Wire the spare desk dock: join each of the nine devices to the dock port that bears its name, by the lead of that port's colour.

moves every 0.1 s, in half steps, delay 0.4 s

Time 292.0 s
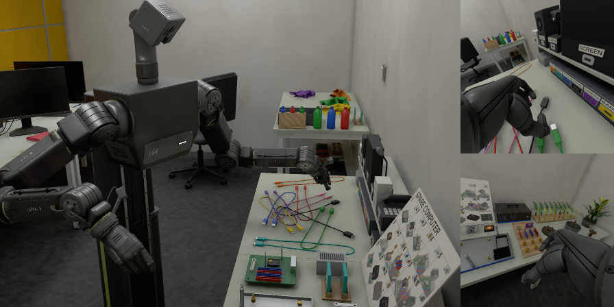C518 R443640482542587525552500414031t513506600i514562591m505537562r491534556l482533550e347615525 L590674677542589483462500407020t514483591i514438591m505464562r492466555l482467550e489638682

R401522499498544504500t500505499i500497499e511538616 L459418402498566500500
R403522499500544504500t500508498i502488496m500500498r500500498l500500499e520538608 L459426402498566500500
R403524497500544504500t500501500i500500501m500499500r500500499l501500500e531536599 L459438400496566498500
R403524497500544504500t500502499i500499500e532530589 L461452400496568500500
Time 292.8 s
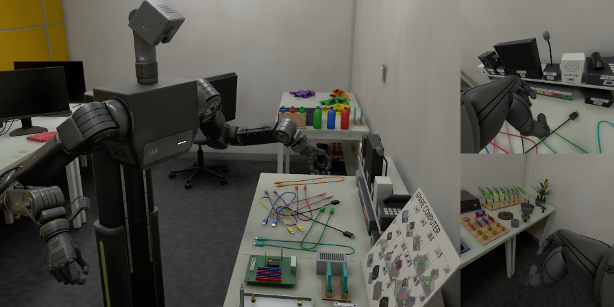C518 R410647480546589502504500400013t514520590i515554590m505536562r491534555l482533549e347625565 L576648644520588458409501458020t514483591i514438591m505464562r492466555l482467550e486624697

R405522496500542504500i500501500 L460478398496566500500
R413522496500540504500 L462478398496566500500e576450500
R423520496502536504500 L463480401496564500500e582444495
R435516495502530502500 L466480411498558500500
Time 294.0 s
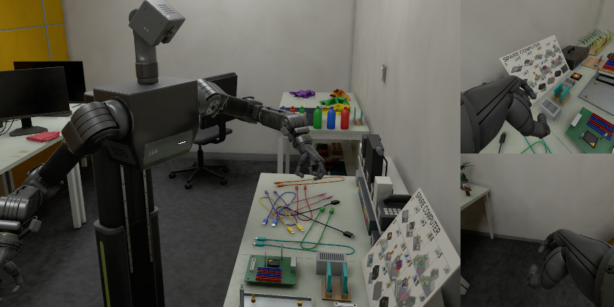C518 R370656478534591477445500417015t514520591i514559591m505537562r491534556l482533550e355629581 L556637598472587459417499556020t514483591i514438591m505464562r492466555l482467550e516601697

hold
hold
R500500498 L500500498
R500502496 L500500496
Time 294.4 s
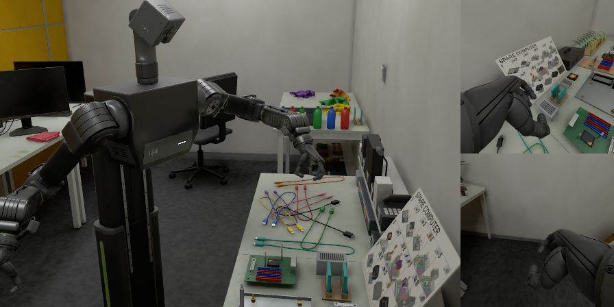C518 R369656478534591477444500417015t514520591i514559591m505537562r491534556l482533550e356630582 L556637598471587459418500557020t514483591i514438591m505464562r492466555l482467550e516601697

hold
hold
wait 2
B500501502
B498504510
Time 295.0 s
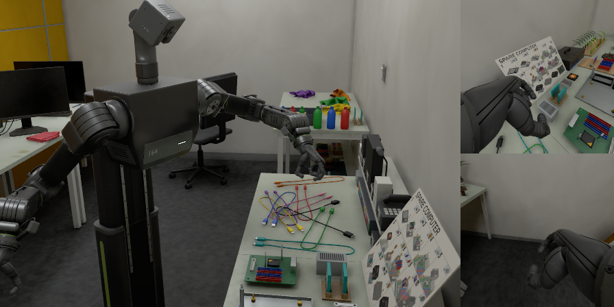C518 R369657478534591477444500417015t514520591i514559591m505537562r491534556l482533550e356630581 L556637598471587459418499557020t514483591i514438591m505464562r492466555l482467550e517601696

B496508520
B495512531
B493517541
B491520551
B489523559
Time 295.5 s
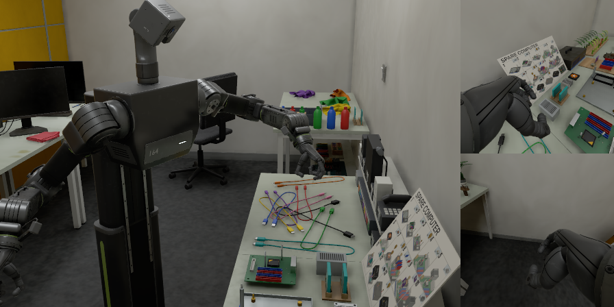C518 R375657477535591479447500415015t514520591i514559591m505537562r491534556l482533550e357630581 L557637605473587458416499554020t514483591i514438591m505464562r492466555l482467550e515601701

B488526566
B487528571
B486529575
B485530578
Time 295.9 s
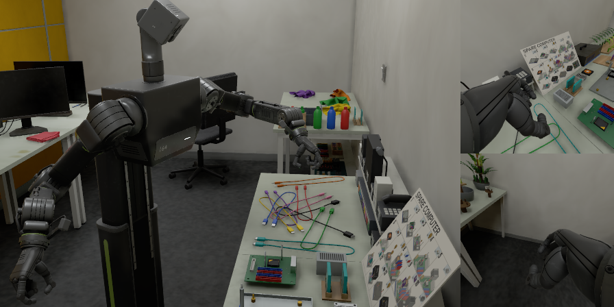C518 R399657481538591484462500408015t514520591i514559591m505537562r491534556l482533550e364630580 L558637635480587454408499540020t514483591i514438591m505464562r492466555l482467550e502601721

B485531580
B485531580
B485530578
B486529575
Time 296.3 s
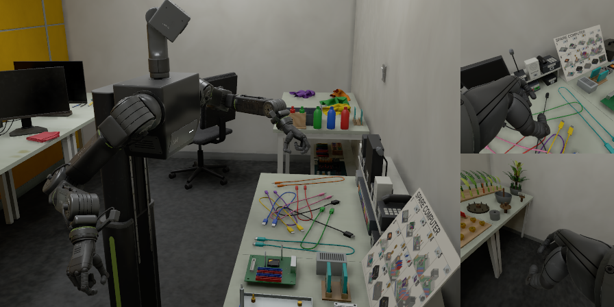C518 R428657490540591492481500402015t514520591i514559591m505537562r491534556l482533550e375630580 L553637673489587451402499521020t514483591i514438591m505464562r492466555l482467550e478601749

B487528571
B488525565
B490522557
B492519548
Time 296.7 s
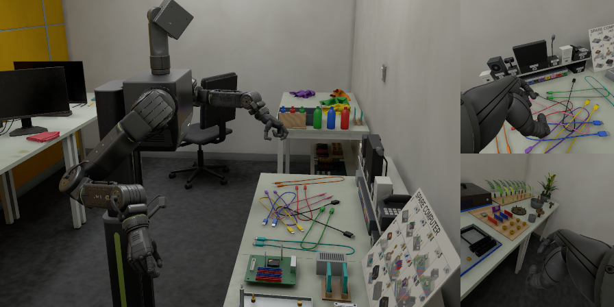C518 R458657508541591502504500400015t514520591i514559591m505537562r491534556l482533550e386630583 L537637715501586450400499497020t514483591i514438591m505464562r492466555l482467550e447601771

B493516539
B495512530
B497507519
B499503509
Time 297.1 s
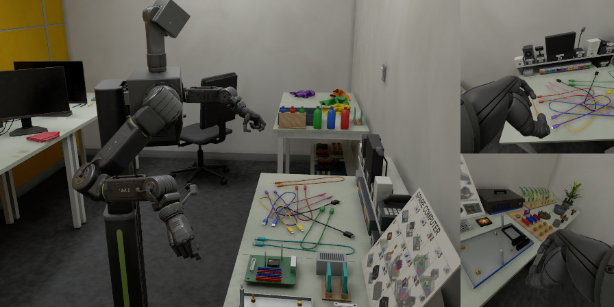C518 R477657526540591509521500402015t514520591i514559591m505537562r491534556l482533550e393630587 L519637744510586451402500480020t514483591i514438591m505464562r492466555l482467550e420601783

B501501506
B505503513
B510505524
B514508535
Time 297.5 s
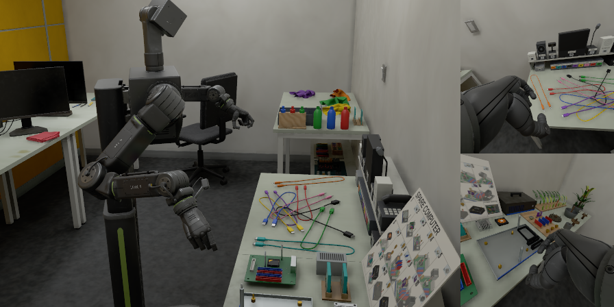C518 R484657533540591511528500404015t514520591i514559591m505537562r491534556l482533550e396630588 L511637753513587452404500473020t514483591i514438591m505464562r492466555l482467550e410601786

B517510545
B520512554
B522514562
L500500500 B524515568
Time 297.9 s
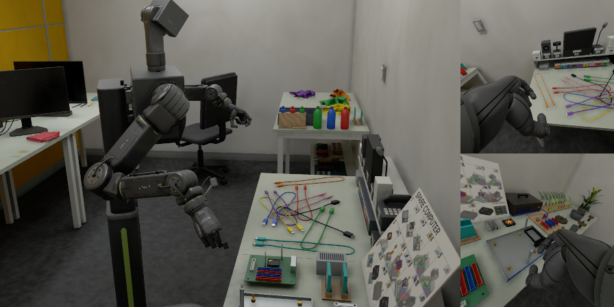C518 R495657539539591514534500406015t514520591i514559591m505537562r491534556l482533550e404630589 L508636761516587453405500467020t514483591i514438591m505464562r492466555l482467550e405601787

B527517573
B528518577
B529518579
B529518580
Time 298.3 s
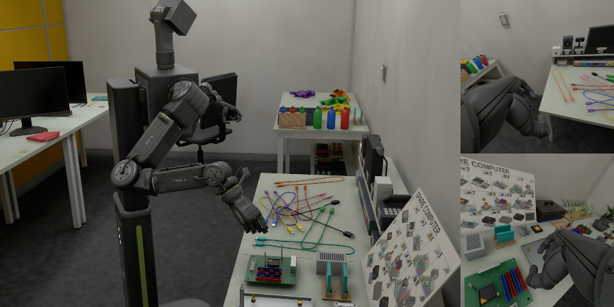C518 R524657562536591521550500414015t514520591i514559591m505537562r491534556l482533550e425630595 L497637783524587456413500451020t514483591i514438591m505464562r492466555l482467550e391601790

B529518580
B528518578
B527517574
B525516568
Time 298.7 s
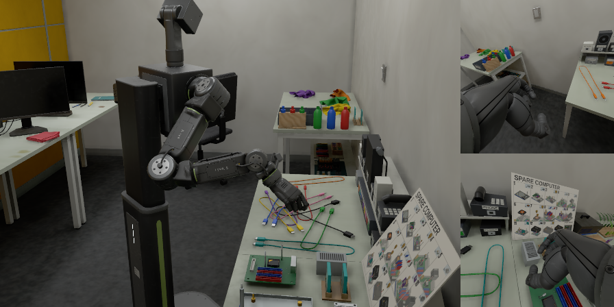C518 R557657605529591529571500430015t514520591i514559591m505537562r491534556l482533550e450630608 L473637810535587464429499430020t514483591i514438591m505464562r492466555l482467550e371601790

B523514562
R500500498500500500500 B520512555
R500500496 B517510546
B513508536
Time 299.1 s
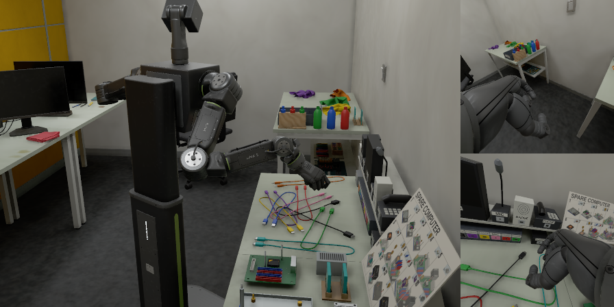C518 R575657645522591535585500447015t514520591i514559591m505537562r491534556l482533550e471630626 L449637828542587472446499416020t514483591i514438591m505464562r492466555l482467550e353601785

B510506526
B506503516
hold
hold
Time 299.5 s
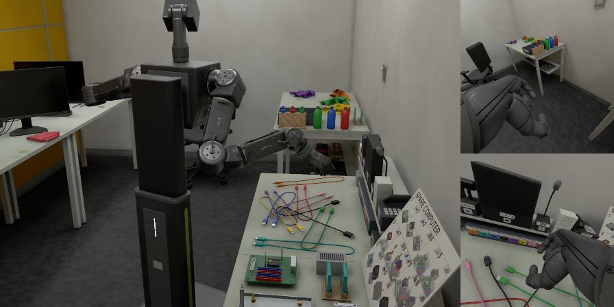C518 R582657671517591537591500458015t514520591i514559591m505537562r491534556l482533550e481630639 L433637835545587478457499410020t514483591i514438591m505464562r492466555l482467550e343601780

hold
hold
hold
hold
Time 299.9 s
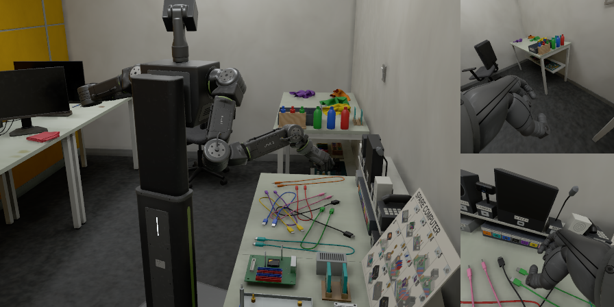C518 R582657674516591537592500460015t514520591i514559591m505537562r491534556l482533550e483630642 L431637836545587479459499409020t514483591i514438591m505464562r492466555l482467550e341601779

R500522500
R502548498
R502576496
R502592496
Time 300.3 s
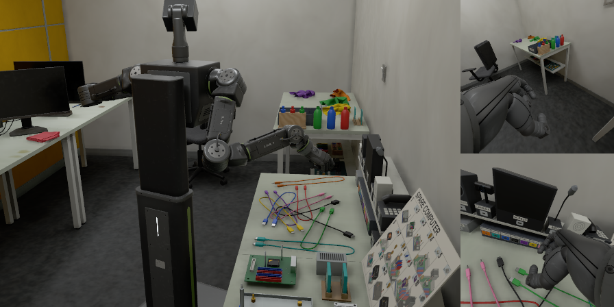C518 R582657674516591537592500460015t514520591i514559591m505537562r491534556l482533550e483630642 L431637836545587479459500409020t514483591i514438591m505464562r492466555l482467550e341601779

R500600496
R500604498
R500604496
R500600496
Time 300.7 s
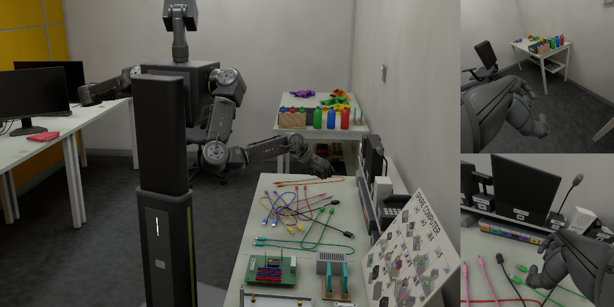C518 R583670673516591538592500460015t514520591i514559591m505537562r491534556l482533550e481633646 L431637836545587479459500409020t514483591i514438591m505464562r492466555l482467550e341601779

R500586496498502500500
R500566498
R500538498
hold
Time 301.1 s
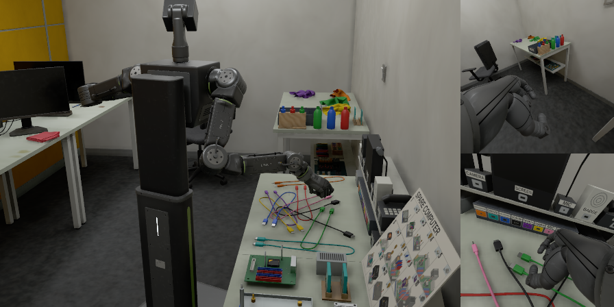C518 R582689673516591538592500460015t514520591i514559591m505537562r491534556l482533550e481637651 L431637836545587479459500409020t514483591i514438591m505464562r492466555l482467550e341601779

R500504498
hold
hold
R505506511500502500500
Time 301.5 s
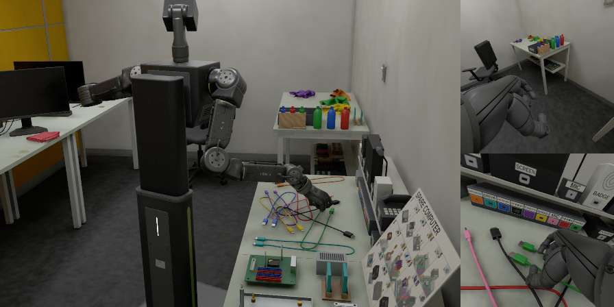C518 R582696673517591537591500459015t514520591i514559591m505537562r491534556l482533550e481639654 L431637836545587479459500409020t514483591i514438591m505464562r492466555l482467550e341601779

R511512523500506500500
R513518527500506500500
R511520525500506500500
R508520515
R503520508
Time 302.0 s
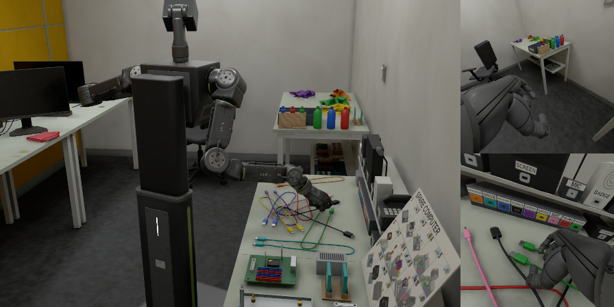C518 R583697675517591537591500458015t514520591i514559591m505537562r491534556l482533550e482641656 L431637836545587479459500409020t514483591i514438591m505464562r492466555l482467550e341601779

R494514505e500498498
R489508505e495494492
R490510503e497494488
R496514500e503496490
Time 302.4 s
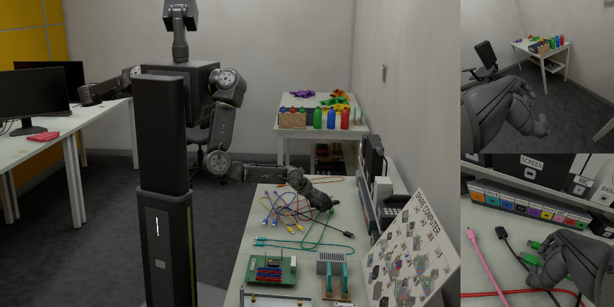C518 R585700678518591536590500456015t514520591i514559591m505537562r491534556l482533550e483644661 L431637836545587479459499409020t514483591i514438591m505464562r492466555l482467550e341601779

R500514500e505498491
Ri499501501
hold
hold
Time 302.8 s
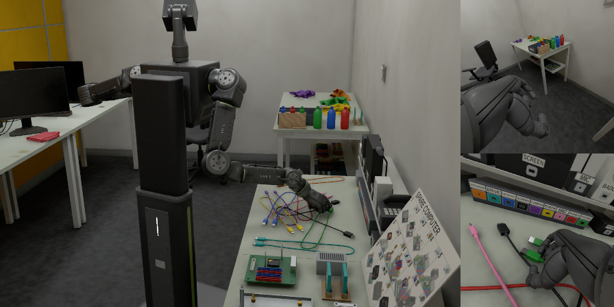C518 R583701679519591536590499456014t514520591i515558591m505537562r491534556l482533550e482643660 L430637836545587479459500409020t514483591i514438591m505464562r492466555l482467550e341601779

hold
Rt500502500i500497500
Rt501505500i501495500
Ri501495500
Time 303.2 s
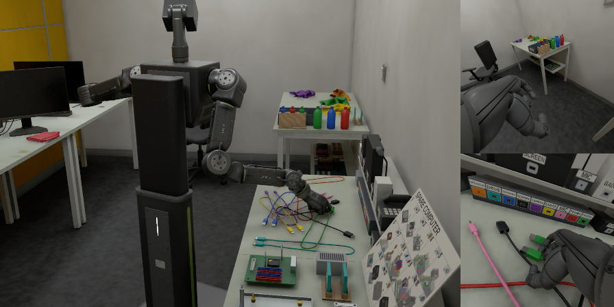C518 R583702679518591536590500456014t514521590i514559592m505537562r491534556l482533550e483643659 L431637836545587479459500409020t514483591i514438591m505464562r492466555l482467550e341601779

Ri501495500
Ri501495500
Ri500495500
Rt499502500i499500499
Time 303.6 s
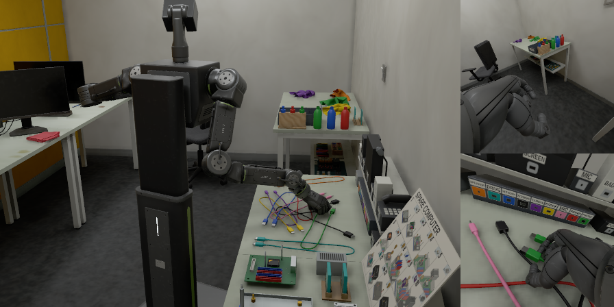C518 R583702679518591536590500456009t515524590i515555592m505537562r491534556l482533550e483643659 L431637836545587479459500409020t514483591i514438591m505464562r492466555l482467550e341601779

Rt499503500
Rt499504500
hold
Rt500504500
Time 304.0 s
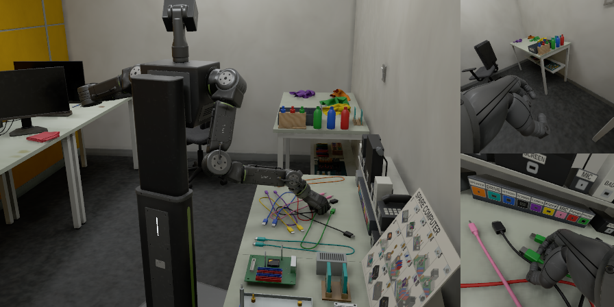C518 R583702679518591536590500456007t515525590i515552592m505537562r491534556l482533550e483643659 L431637836545587479459500409020t514483591i514438591m505464562r492466555l482467550e341601779

hold
hold
Rt500503498i501495498r500500499
Rt501514492i503485492m500500498r500500498l501500498
